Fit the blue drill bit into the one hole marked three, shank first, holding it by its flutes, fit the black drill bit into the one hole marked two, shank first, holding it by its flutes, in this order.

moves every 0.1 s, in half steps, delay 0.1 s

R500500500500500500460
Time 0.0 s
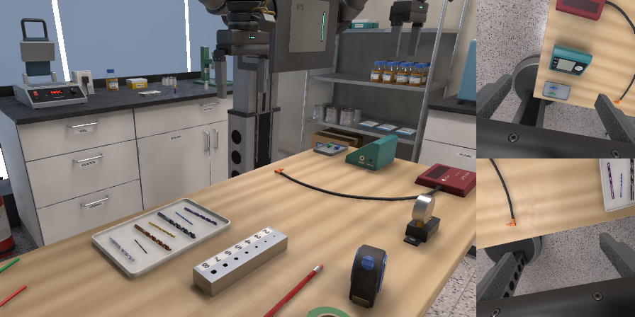C520 R507529432500600500427500432110e452446454 L613511480500600500427500432110e632425541

R495498493501500502460e504492500 L500498500
R489496481503500503460e514472503 L501494502
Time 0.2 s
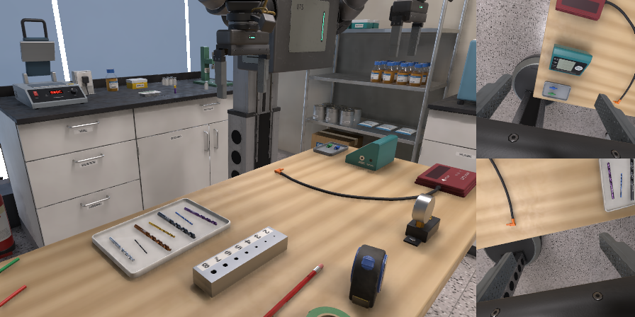C520 R507529432500600500427500432103e452446454 L613511480500600500427500432110e632425541

R475492462509502507460e532446505 L501486502
R461490442512502510460e551436500 L501478502
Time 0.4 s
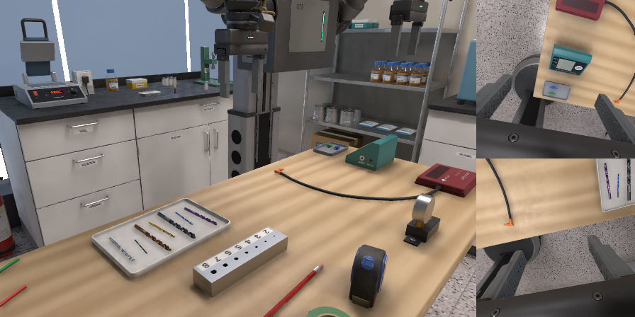C520 R505529430499600501427500432075e453443454 L613510480500600500427500432110e632425541

R452486422514502514460e574434492 L502470499
R445484410516502515471e587452476 L502466499e481476513
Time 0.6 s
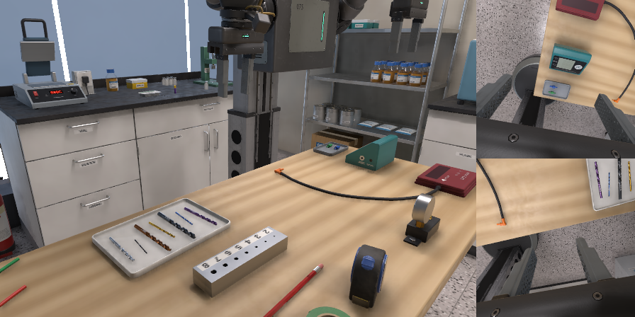C520 R501528423494600507426500432046e458437455 L613507480500600500427500432110e632424541

R442484407516504515500e597474464 L500464500e478474515
R440486407517504517500 L500464500e478474515
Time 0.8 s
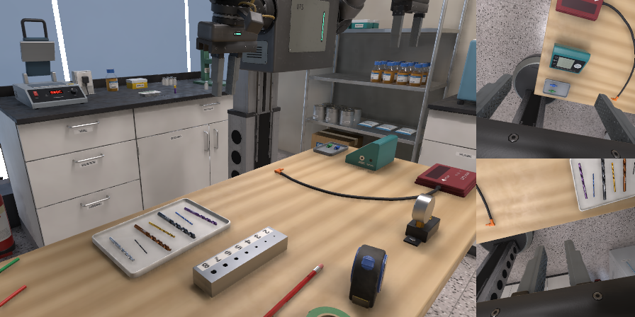C520 R497526417490599511426500433025e466432452 L613505480500600500427500432110e630422542

R441486411517502517500 L500466500e481478513
R445486416516502515500 L500470500e483480511
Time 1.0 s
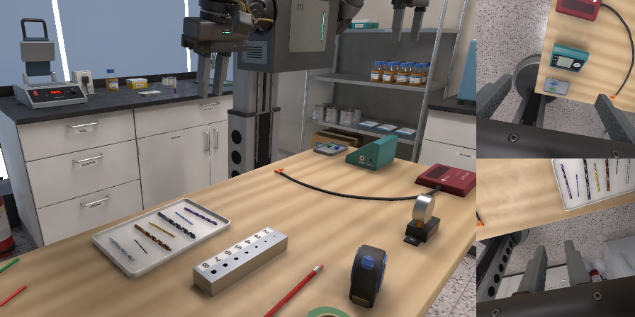C520 R491525407485597517425501434024e477431448 L613501480500600500427500432110e628419544

R457488431511502513500 L500476500e486486509
R469490452508502510500 L500484500e489492506
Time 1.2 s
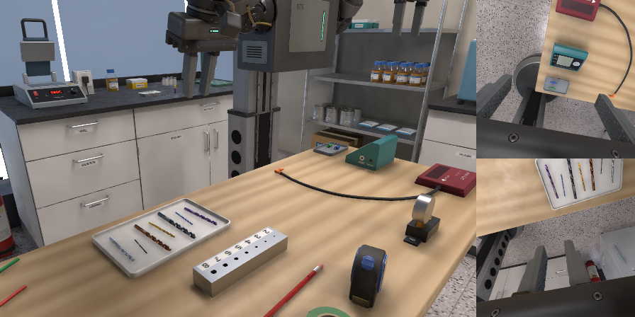C520 R484523397480595525425501434024e489433442 L613497480500600500427500432110e626417545

R482494475 L501490502
R490496491
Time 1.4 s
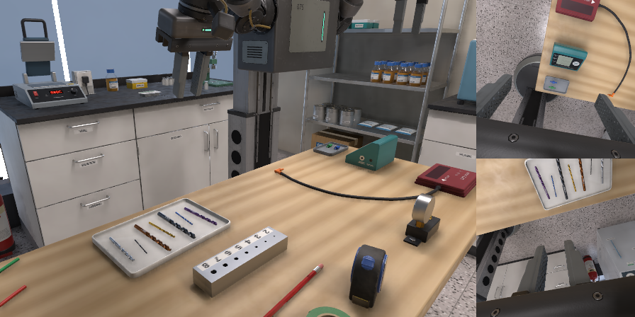C520 R482522392477593527424500435024e498438438 L613496480500600500427500432110e625416546

hold
hold
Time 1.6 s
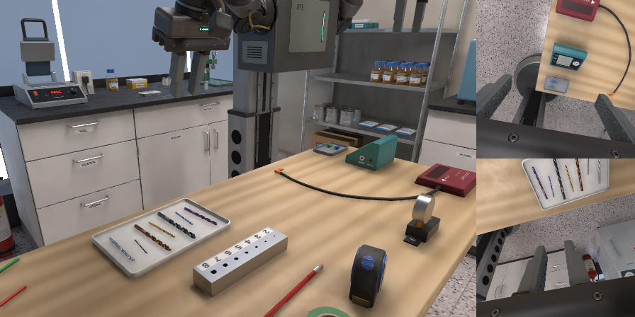C520 R481522391477593527424500435024e500439437 L613496480500600500427500432110e625416546

L500500500
R502502499
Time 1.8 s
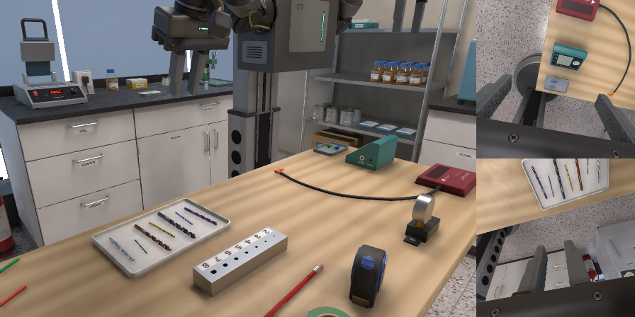C520 R481522392477593527424500435024e500439437 L613496480500600500427500432110e625416546

R502508499 L500506500
R500516500e502518499 L501516502e500516500
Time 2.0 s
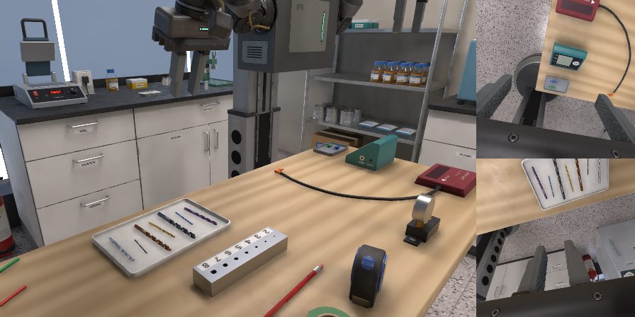C520 R481522392477593527424500435024e500439437 L613496480500600500427500432110e625416546

R499528503e502530499 L501528502e498530501
R501540502e503542501 L500540500e498542501
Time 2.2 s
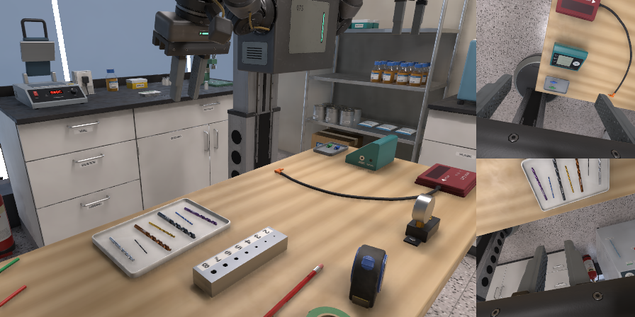C520 R481524392477593527424500435024e500441437 L613498480500600500427500432110e625417546

R502548499e500546500 L500548500e502546499
R500558500e497552497 L500558500e505550496
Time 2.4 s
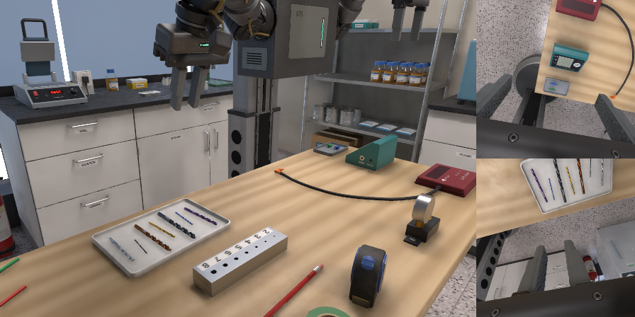C520 R481529392477593527424500435024e500445437 L613502480500600500427500432110e625421546

R500554500e497550497 L500554500e504548499
R500546500e499546498 L500546500e502546499
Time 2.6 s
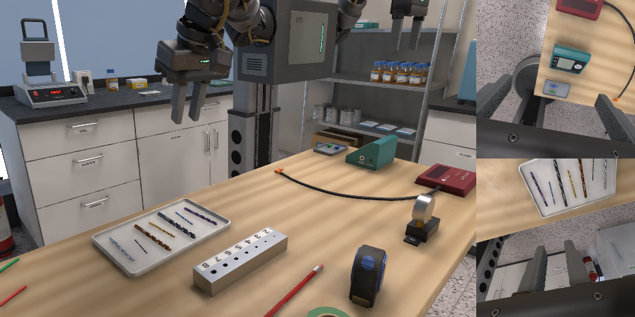C520 R481535392477593527424500435024e500450437 L613508480500600500427500432110e625426546

R501542502e502544499 L501542502e500544500
R499544503e500546500 L501544502e500544500
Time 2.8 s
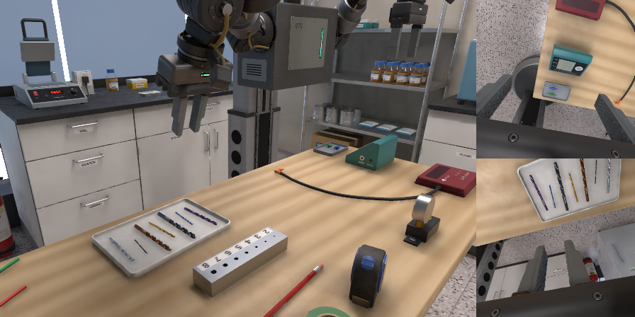C520 R481539391477593527424500435024e500455437 L613513480500600500427500432110e625430546

R501546502e500546500 L501546502e500546500
R500546500e500546500 L500546500e500546500
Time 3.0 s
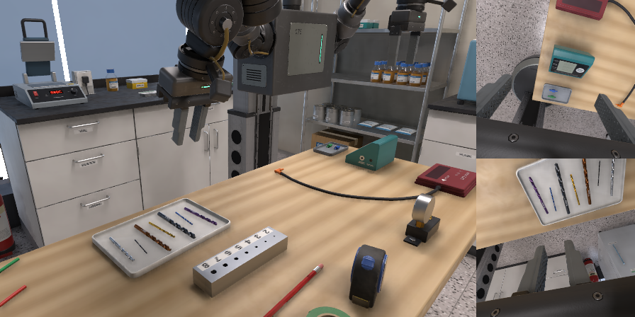C520 R481544392477593527424500435024e500459437 L613517480500600500427500432110e625435546

R500544500e502544499 L500544500e500544500
R500542500e502544499 L500544500e500542500
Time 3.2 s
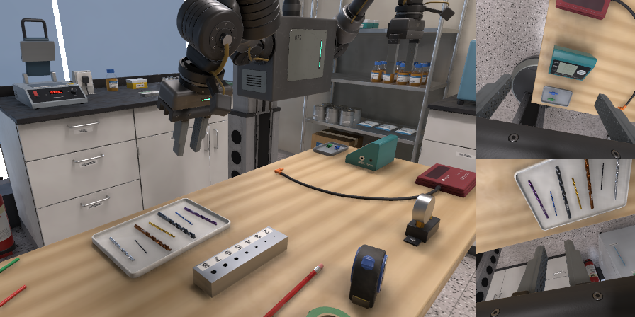C520 R481549392477593527424500435024e500464437 L613522480500600500427500432110e626440546

R501540502e502544499 L501542502e498542501
R501544502e500546500 L501544502e500546500
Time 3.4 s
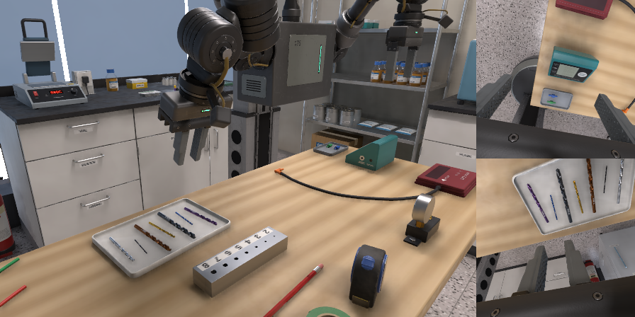C520 R481553391477593527424500435024e500468437 L613526480500600500427500432110e625444546

R500544500e500546500 L500544500e500546500
R500546500e500546500 L500544500e500546500
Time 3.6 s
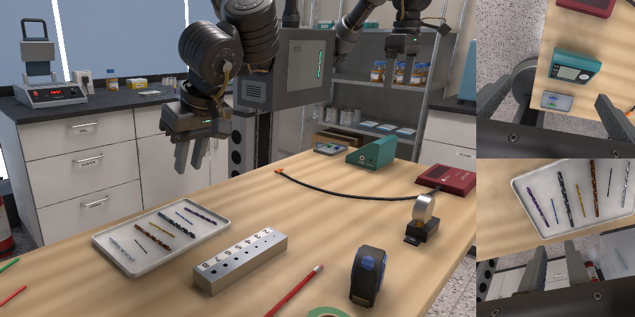C520 R481557392477593527424500435024e500473437 L613531480500600500427500432110e625448546

R500544500e502546499 L500544500e498544501
R501546502e502546499 L500546500e500546500
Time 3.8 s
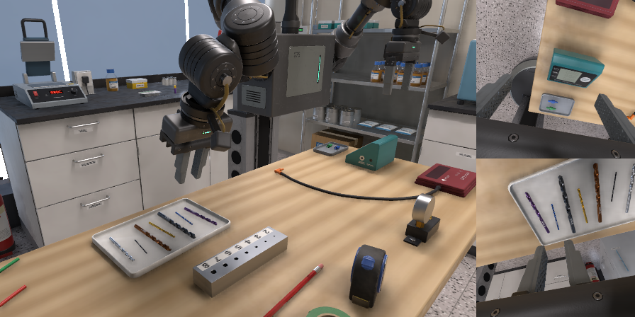C520 R481561391477593527424500435024e500477437 L613534480500600500427500432110e625453546

R501544502e500546500 L501546502e500546500
R501540502e503544501 L501540502e499544503
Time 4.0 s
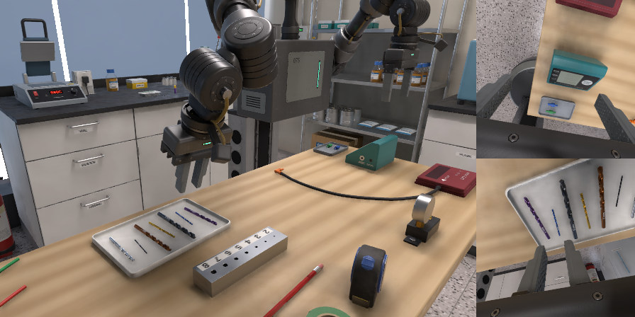C520 R481566392477593527424500435024e500482437 L613540480500600500427500432110e625458546

R500530500e505538502 L500530500e495538504
R500518500e505526502 L500520500e496526501
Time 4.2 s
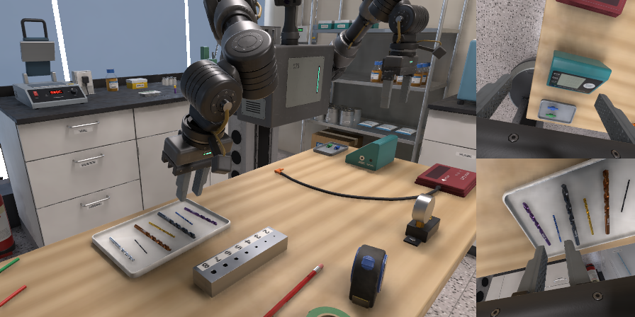C520 R481570392477593527424500435024e500486437 L613544480500600500427500432110e625462546

hold
hold
